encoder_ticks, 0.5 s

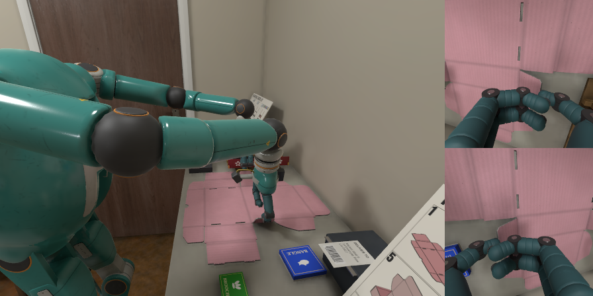R joints 80 38 -71 62 93 -73 -53, 576 -117 56, 1 24 -97, 0 97 24, 0, tips 0 -36 130, 12 -22 97, -12 -22 97. L joints 76 35 -62 60 86 -78 -54, 579 115 54, 0 -24 -97, 0 97 -24, 0, tips 0 37 130, 12 21 97, -12 21 97. Torso joints 482. Base. Camera 430 -647 425, 8 94 -33, 100 -9 -2
2956,2484,1239,2756,3109,1223,1451,0,0,-36,130,12,-22,97,-12,-22,97,2913,2448,1344,2726,3029,1160,1431,0,0,37,130,12,21,97,-12,21,97,482,0,0,2048

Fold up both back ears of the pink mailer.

2953,2456,1263,2741,3161,1262,1438,0,0,-31,130,12,-22,97,-12,-22,97,2902,2418,1386,2720,3060,1196,1422,0,0,31,130,12,22,97,-12,22,97,481,0,0,2048
